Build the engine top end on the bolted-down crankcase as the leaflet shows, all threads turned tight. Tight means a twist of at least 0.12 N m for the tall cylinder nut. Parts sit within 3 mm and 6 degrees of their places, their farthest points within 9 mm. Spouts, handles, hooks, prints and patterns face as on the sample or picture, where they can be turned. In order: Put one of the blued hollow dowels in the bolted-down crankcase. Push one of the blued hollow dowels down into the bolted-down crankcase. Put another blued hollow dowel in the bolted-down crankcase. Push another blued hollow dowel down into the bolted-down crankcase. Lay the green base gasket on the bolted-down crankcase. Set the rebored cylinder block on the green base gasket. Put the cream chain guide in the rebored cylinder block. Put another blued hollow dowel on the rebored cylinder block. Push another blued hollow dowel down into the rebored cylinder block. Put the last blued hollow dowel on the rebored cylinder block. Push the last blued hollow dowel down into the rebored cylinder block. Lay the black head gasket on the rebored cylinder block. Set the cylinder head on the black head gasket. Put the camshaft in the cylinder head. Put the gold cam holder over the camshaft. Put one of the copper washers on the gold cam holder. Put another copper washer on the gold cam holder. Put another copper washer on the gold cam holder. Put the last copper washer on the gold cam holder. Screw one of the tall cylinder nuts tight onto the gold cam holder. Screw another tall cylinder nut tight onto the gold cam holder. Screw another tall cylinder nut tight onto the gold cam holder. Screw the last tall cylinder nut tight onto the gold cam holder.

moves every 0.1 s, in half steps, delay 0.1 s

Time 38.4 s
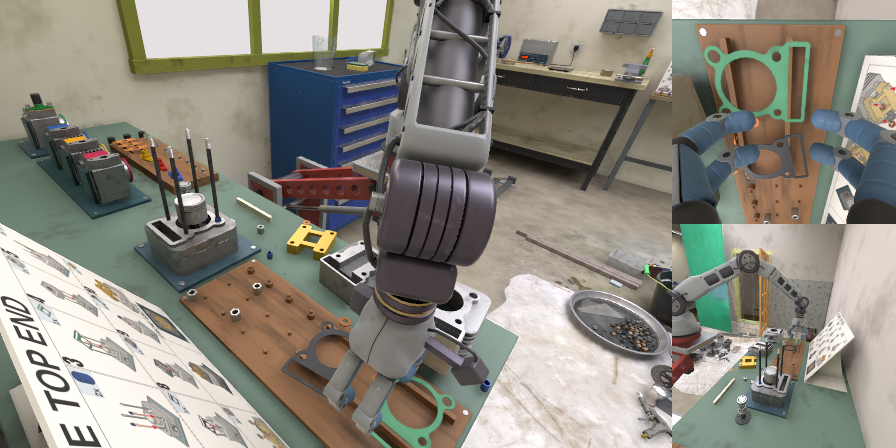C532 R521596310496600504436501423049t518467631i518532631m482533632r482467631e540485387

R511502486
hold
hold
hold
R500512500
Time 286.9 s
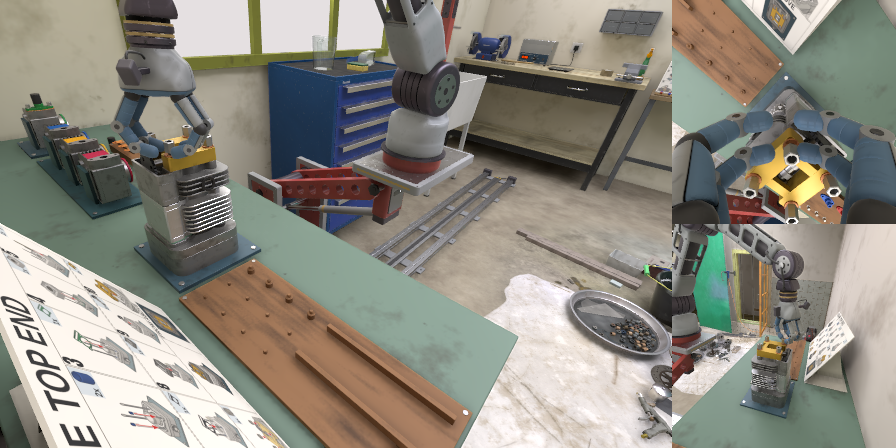C532 R440552378501600492400501493018t518483630i518517631m482520632r482483631e508453438

R477502472
R495500450
R516500456
R527500486
R520498528
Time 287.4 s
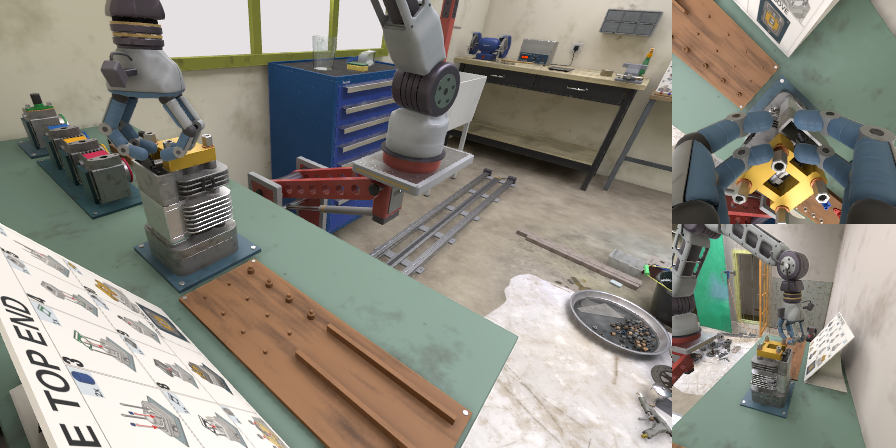C532 R438553374502600492400501493017t518483630i518517631m482517631r482482631e505456435

R505500550
R484500544
R473502514
R480502472
R495500450
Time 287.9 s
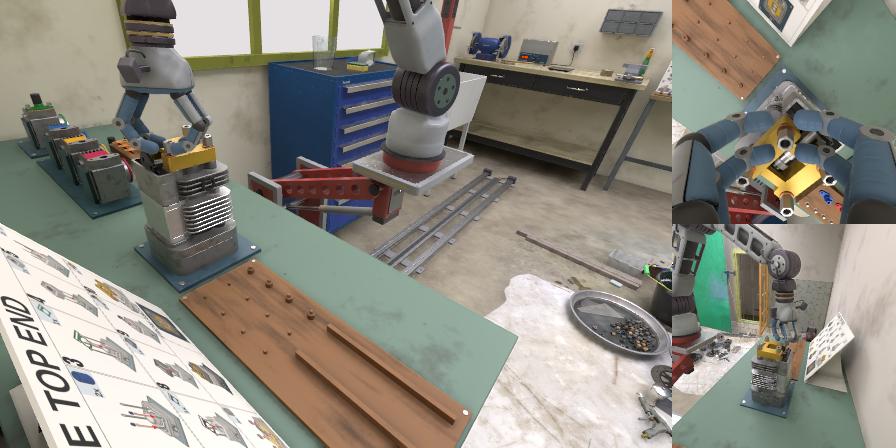C532 R437553381501600491400501493018t518483630i518517631m482517631r482483631e506453439

R516500456
R526500484
R521500526
R505500550
R484500544
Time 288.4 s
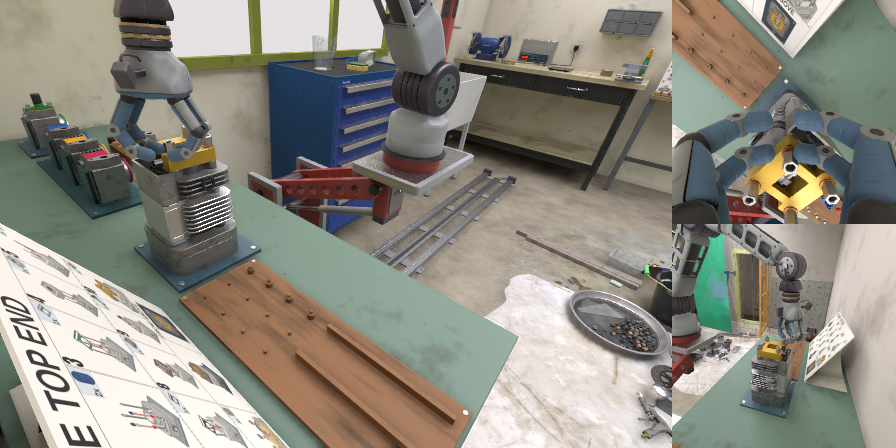C532 R440553375501600492400501493017t518483630i518517631m482517631r482483631e507454436

R474500516
R480502472
R495500450
R516502456
R527500486
